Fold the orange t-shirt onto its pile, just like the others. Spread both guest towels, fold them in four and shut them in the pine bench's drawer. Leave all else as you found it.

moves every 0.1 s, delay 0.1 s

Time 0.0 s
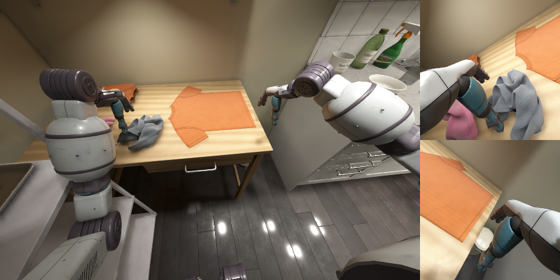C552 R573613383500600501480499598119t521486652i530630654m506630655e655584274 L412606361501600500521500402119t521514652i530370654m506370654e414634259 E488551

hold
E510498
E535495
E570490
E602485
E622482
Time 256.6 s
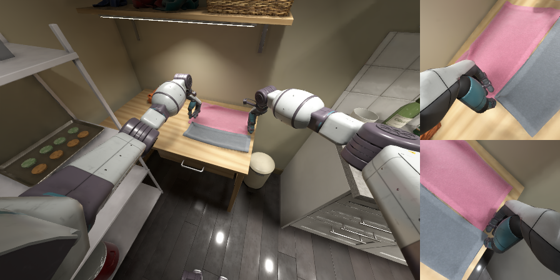C549 R568655411494591460515541590017t522540653i530577655m506577654e613574306 L471654444476593472440463429019t521462653i530422655m506422654e436596335 E512548

R506484501505498500500t500492500i500508500m500508500 L498491500502512495500t500507500i500493500m500493500
R508485501506498500500t500499500i500501500m500501500 L497493500502514494500t501500500i501500500m500500499
R509488499506497500500t500498500i500501500m500501500 L497497497502516493500t500501500i500499500m500499500
R510489498506497500500t500497500i500502500m500502500 L496499496502517492500t500502500i500498500m500498500
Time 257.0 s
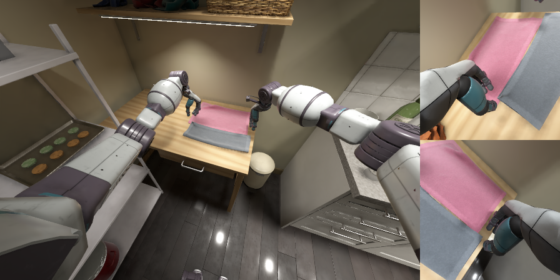C549 R570649412495594467513533593029t521534653i530583655m506583654e619570303 L471651444478595479426470439030t521467653i530417654m506417654e433596334 E512548

R513487498506497500500 L496497495502517492500t500503500
R515487498506497500500t500498500 L495498494501517492500t500501500i500499500m500499500
R517488497505497500500t500499500i500501500 L495498492501517492500t500501500i500499500m500499500
R519489497505498500500i500501500 L495498492502517492500
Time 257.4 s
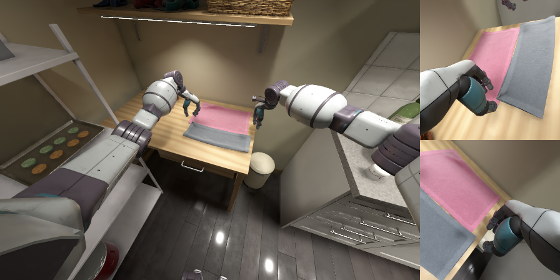C549 R576644411497597475508525596034t521531653i530585655m506586654e626569298 L469650442485598487411481459034t521469653i530414655m506414654e430597334 E512548

R521490496506498500500e520493484 L494498491502516492500
R522490495506497500500t500499500m500501500 L494499490501516492500t500501500
R524490495506497500500 L493499488501517492500
R526490495506498500500 L494500487501517492500
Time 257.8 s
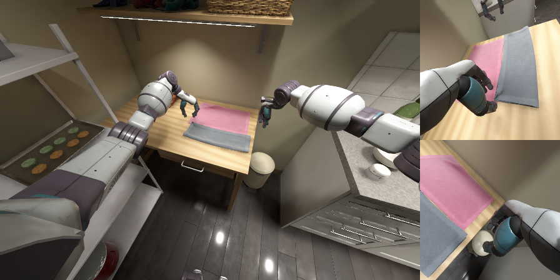C549 R584639410498599483505517598036t521530653i530586655m506586654e634567292 L467649439494600492402493480036t521470653i530414655m506414654e427598333 E512548

R528492493506498499500 L493500486501517492500
R530492493506497499500i500501500 L492499485501517492500t500501500m500499500
R531493492506497500500 L492499484502517493500
R532494492506497500500e520496476 L492500483501516493500
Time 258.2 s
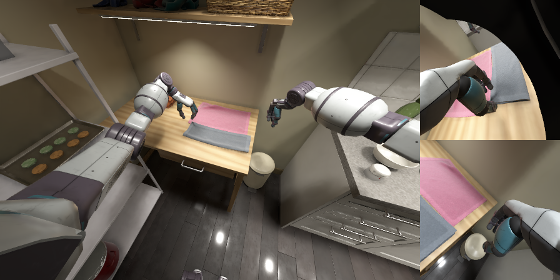C549 R594636408500600491502509600036t521530653i530586655m506587654e642566283 L465649434503600495400503502036t521470653i530414655m506413654e425598332 E512548

R533494492506497500500 L492500482501517492500
R532495492505498500500 L492500483501516493500
R521498494503499500500 L495501488501510495500
L498500495
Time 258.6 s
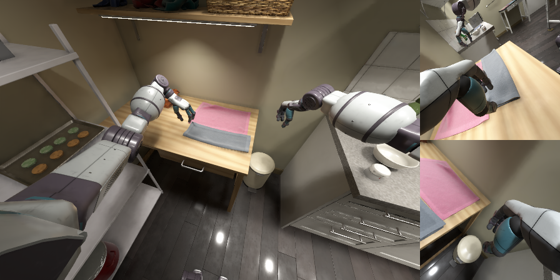C549 R609634405500600499498501600037t521530653i530587655m506587654e650565273 L462649426513599497405513527037t521471653i530414655m506413654e422600330 E512548

L499500500499501500500
R499501501500500500500
hold
hold
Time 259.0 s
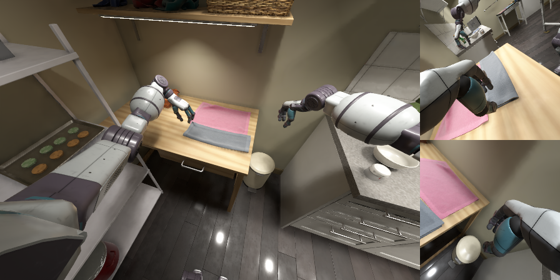C549 R609634405500600500498500600037t521530653i530587655m506587654e651565272 L462649426514599496405514529037t521471653i530414655m506413654e422600330 E512548

hold
R500499500
R500499500 L500500499
hold
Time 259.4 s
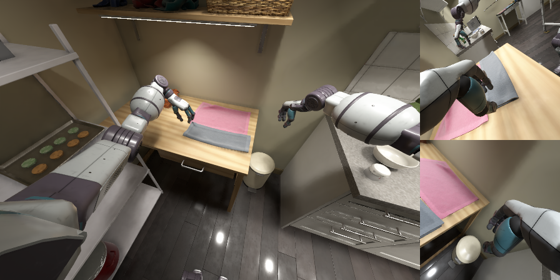C549 R610634405500600500498500600037t521530653i530587655m506587654e651565272 L462649426513599496405514529037t521471653i530414655m506413654e422600331 E512548

hold
hold
L504511500t501501500i500499500
L508522501m500499500
L509529501i500499500
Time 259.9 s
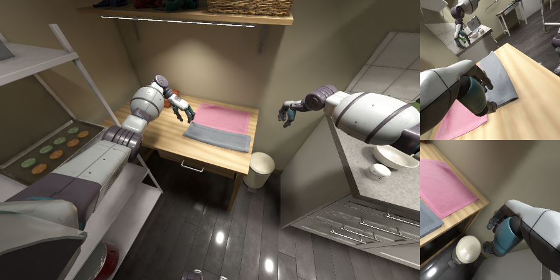C549 R610633405500600500498500600037t521530653i530587655m506587654e651565272 L462649425513599496405514528037t521471653i530414655m506413654e422600330 E512548

R500501500 L508525501t500501500i500499500
L506521501
L504519500
L502516500
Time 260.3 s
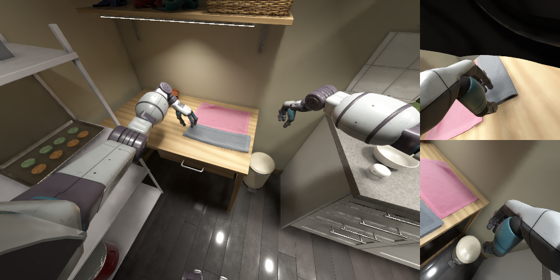C549 R609634405500600500498500600037t521530653i530587655m506587654e651565272 L465660426514599496405514529039t521472653i530412655m506412654e427601331 E512548

L502514500
L501511500
R500500500 L500509500
hold
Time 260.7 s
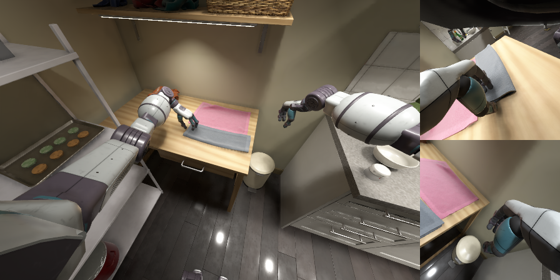C549 R610634405500600500498500600037t521530653i530587655m506587654e651565272 L466666426514599496405514528040t521472653i530412655m506412654e429600332 E512548

L500506499
hold
Lt500501500
hold
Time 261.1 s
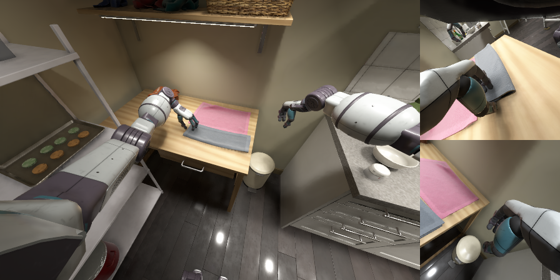C549 R609634405500600500498500600037t521530653i530587655m506587654e651565272 L466666426513599496405513529039t521471653i530412655m506412654e429600332 E512548

L500505500t500502500
L500504500t500502501
L500503500499500498500
L501503500499500497500t500497500i500503500m500501500
L502504499t501490498i500507499m500504499
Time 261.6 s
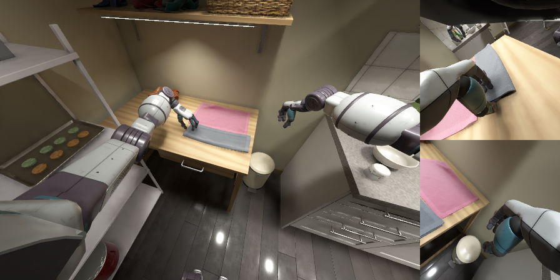C549 R609634405500600500498500600037t521530653i530587655m506587654e651565272 L466666426513599496405514528039t521472653i530412655m506412654e429600332 E512548

L502504499499500498500t501481496i500512497m500507498
L502504499499500498500t501482496i500511497m500507498
L502502499499500497500t502482495i500512497m500507498
L502500499t501486496i499511498m500507499
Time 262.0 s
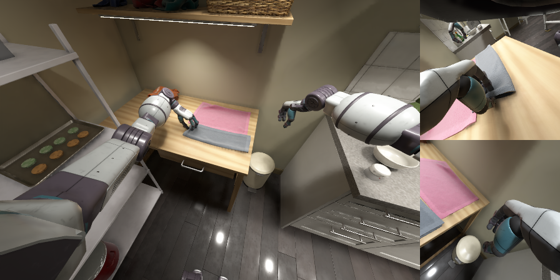C549 R609633404500600500498500600037t521530653i530587655m506587654e651565272 L467667426515599495405516528016t522457650i530422652m506418653e430600332 E512548

L502500499500500498500m500506499
L502501499t501488496i500510497m500506499
L502502499499500499500t502488496i500509497m501506499
L502501499499500499500i500509498
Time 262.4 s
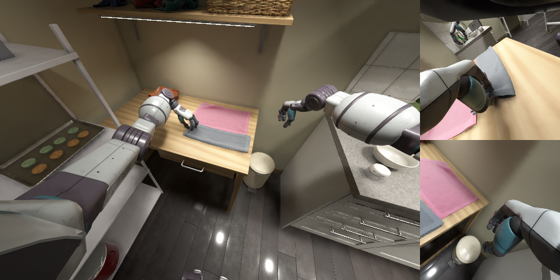C549 R610633405500600500498500600037t521530653i530587655m506587654e651565272 L468667425518598495406519528006t522452650i529428652m506423652e430600332 E512548

L502501499499500498500t502489497i500508498
L501502499t502485495i500510497m500505499
L501501500500500498500
Lt502483494i499512496m500506499
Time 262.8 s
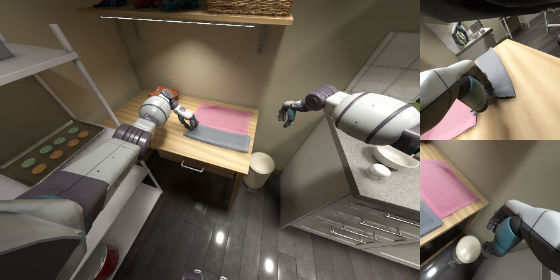C549 R609633405500600500498500600037t521530653i530587655m506587654e651565272 L469667425520598494406521528003t522452650i530429652m506427652e431599332 E512548

L502502499499500498500t502483494i499513496
Lt502482493m500506498
L503502499499500498500t503481493i500514495m500506498
Lt503480493i500514495
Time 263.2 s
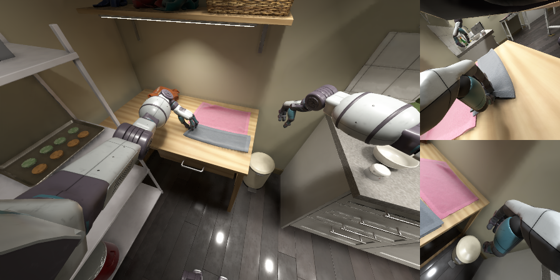C549 R609633405500600500498500600037t521530653i530587655m506587654e651565272 L469667425523597493407524528002t521452651i530429653m506429652e431599333 E512548

L502502500500500498500
Lt503480492i499515495m500506498
Lt503479492i499516494
Lm500507498
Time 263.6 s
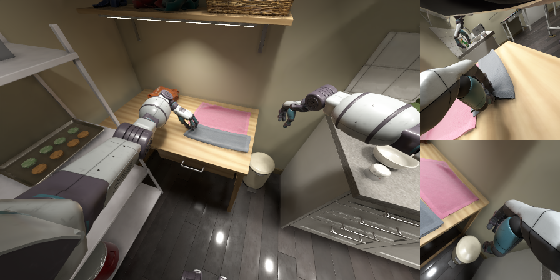C549 R609633405500600500498500600037t521530653i530587655m506587654e651565272 L470667425525597493407526528001t522451651i530429654m506430653e432598333 E512548

L501502500
Li499516494
Lt503478491i499517494m501507497
L501498500500500501500
L502491499500500502500
L503484499501500503500t503477491
L504481499501500504500
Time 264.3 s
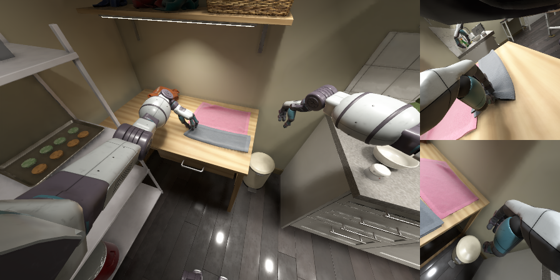C549 R609634405500600500498500600037t521530653i530587655m506587654e651565272 L470665424523597493407524528001t521452651i529430654m506431653e431600332 E512548

L504480499501500504500
L503481498501500504500i500517493m500507497
L502486499501500503500e491502497
L501492500e494499499
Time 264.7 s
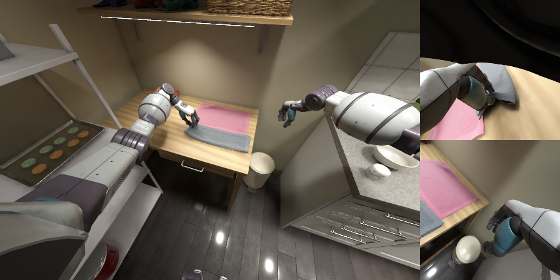C549 R610633405500600500498500600037t521530653i530587655m506587654e651565272 L472658424518598494406519528001t521452652i530430654m506431653e428603330 E512548

hold
hold
L500501500
hold
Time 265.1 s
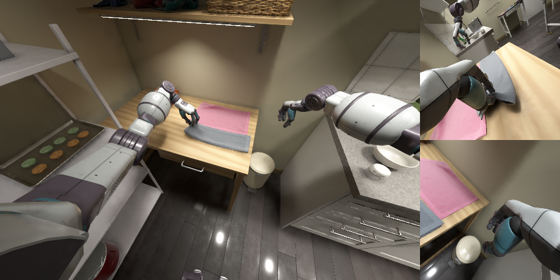C549 R610633405500600500498500600037t521530653i530587655m506587654e651565272 L472655424516599495406517528001t522452652i531430654m506431653e427603329 E512548

hold
hold
L500501501
hold
hold
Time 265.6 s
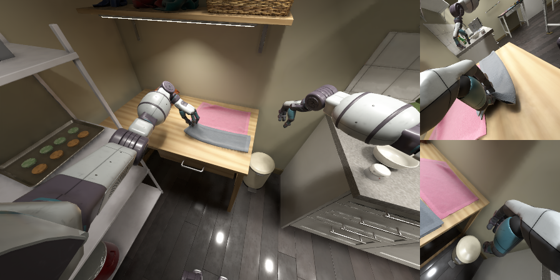C549 R610633405500600500498500600037t521530653i530587655m506587654e651565272 L472656424517598495406517528001t522452652i531430654m506431653e427603330 E512548

hold
R502500500 L505487498501500502500
R503499501500499500500 L510475496501500504500
R505498501 L516467494502500505500
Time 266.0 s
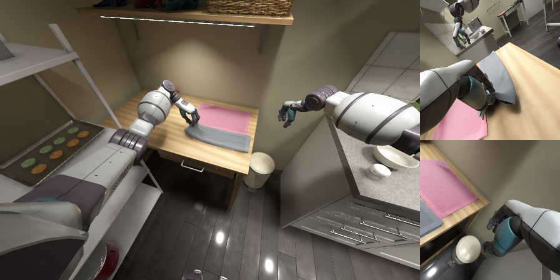C549 R610634404500600500498500600037t521530653i530587655m506587654e651565271 L473653424515599496405516528001t522452652i531430654m506431653e427603329 E512548

R505499500500499500500 L519470492501500504500
R505501500500499500500 L523473491501500504500
R504500501 L525474491501500505500
R504499501500499500500 L530474490502500506500
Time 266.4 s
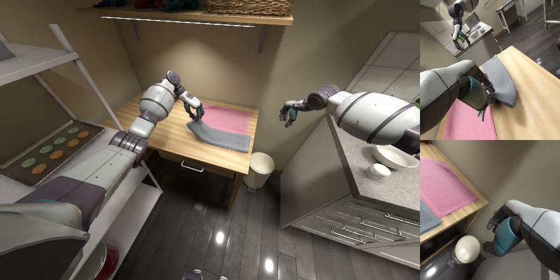C549 R612633405500600500496500600037t521530653i530587655m506587654e651565271 L481641421508600498404508528001t522452652i531431654m506431653e426605328 E512548

R504499501 L534475488502500507500
R505499501500499500500 L539478487502500507500t503476490
R505499501 L541482486502500508500
R505499501500499500500 L542487485502500508500
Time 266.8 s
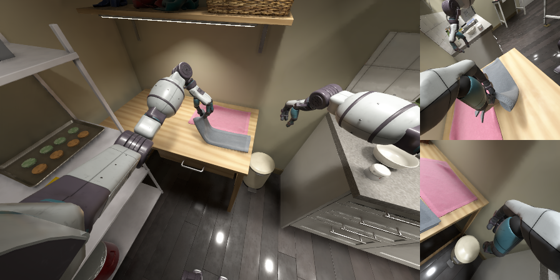C549 R614633405500600500495500600037t521530653i530587655m506587654e651565271 L494631416498600501404498528001t522452652i531431654m506431653e430605329 E512548

R504499501 L542492485502500508500
R504499501500499500500 L541496486502500508500
R504499501 L540498486502500508500
R505499501500499500500 L539502486503501508500
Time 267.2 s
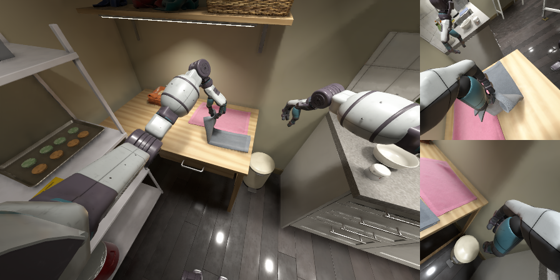C549 R615632406500600500493500600037t521530653i530587655m506587654e651565271 L510628410486599504405485528001t522452652i531431654m506431653e439605330 E512548

R505499501 L538507486503501509500
R505499501 L537512487503501510500e521496503
R504499501501499500500 L536516488503501510500e515490506
R504499501 L534519488503501510500e510484509
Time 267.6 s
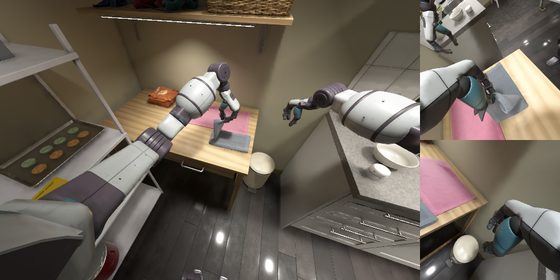C549 R617632406500600500493500600037t521530653i530587655m506587654e651564271 L525631405473596508408471528001t522452652i531431654m506431653e448604331 E512548

R504499500500499500500 L533521488503501509500e510482510
R504499501 L531522489503501509500e514484508
R505499501500499500500 L529524490503501508500e521492503
R505499501 L528526490503500508500e527499498
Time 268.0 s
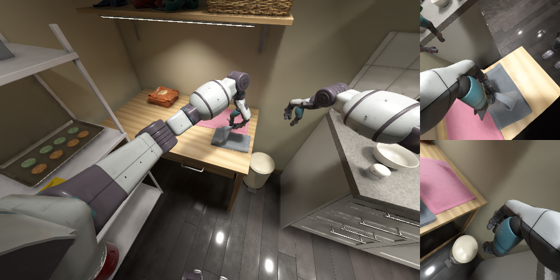C549 R619632406500600500491500600037t521530653i530587655m506587654e652564271 L538640401459591513414457528000t522452652i531431654m506432653e453597335 E512548

R505499501500499500500 L528527490503500508500e530501496
R505499500500499500500 L527528490503501508500
R504500500 L526530491503501508500
R504499501500499500500 L524532492504501509500
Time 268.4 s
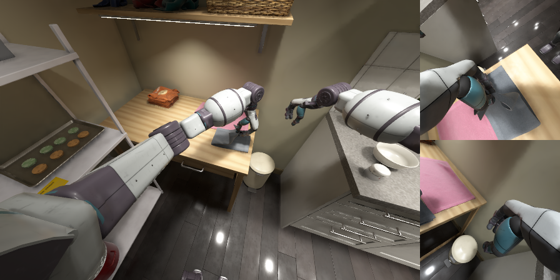C549 R621631407500600500490500600037t521530653i530587655m506587654e652564271 L548651397449585516420447527000t522452652i531431653m506432653e465597334 E512548

R504499501 L522532493504501508500
L514521495502501505500
hold
L500499500
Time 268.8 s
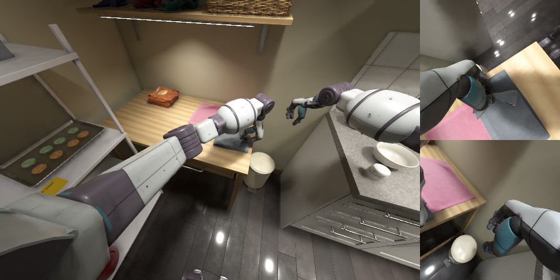C549 R622631407500600500489500599037t521530653i530587655m506587654e651564271 L555661395441579519425438525000t522452652i531432653m506432653e478598331 E512548

hold
hold
R501501500
hold
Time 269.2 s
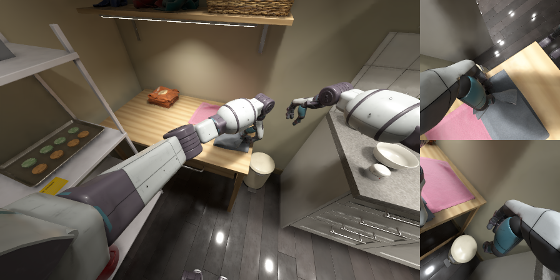C549 R622631407500600500489500599037t521530653i530587655m506587654e652564271 L555661395442579519425438525000t522452652i531432653m506432653e478598331 E512548

R502501501 L501501500
R501501501
R500501500
hold
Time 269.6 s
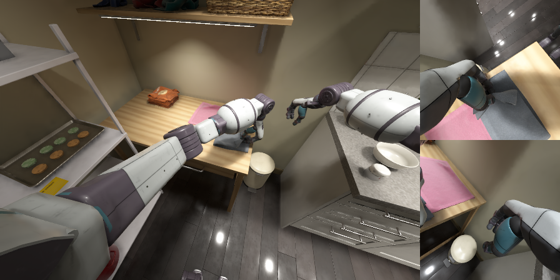C549 R623631407500600500489500599037t521530653i530587655m506587654e652564271 L555661395442579519425439525000t522452652i531432653m506432653e478598331 E512548

hold
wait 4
L502500499501500501500
L504501498501500502500
L505501498501500502500
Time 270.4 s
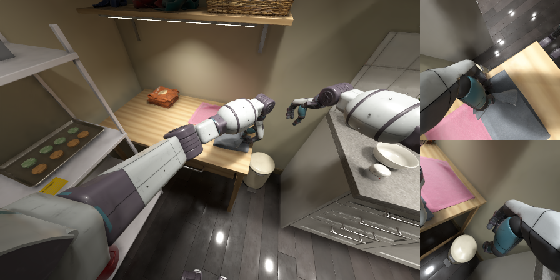C549 R622631407500600500489500599037t521530653i530587655m506587654e652564271 L556661395441578520426438525000t522452652i531432653m506432653e478598331 E512548

L504501498501500502500
L504501498501500502500t502482494i498511496m500504499
L504500498500500502500t501495498i499502499m500499500e505493502
L504499499t500504501i499496501m500495502e503490504
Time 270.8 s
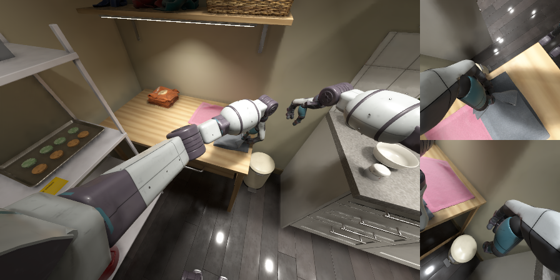C549 R622631407500600500489500599037t521530653i530587655m506587654e652564271 L557662394439576521428435524001t521453652i530431654m506432653e481597330 E512548

L503498499500500501500e502490504
L503498499t500507501i500493501m500493501e502492503
L504497499501500501500t500504500i500496500m500497500e503492503
L504497499t500505500i500495500m500496500e503492503
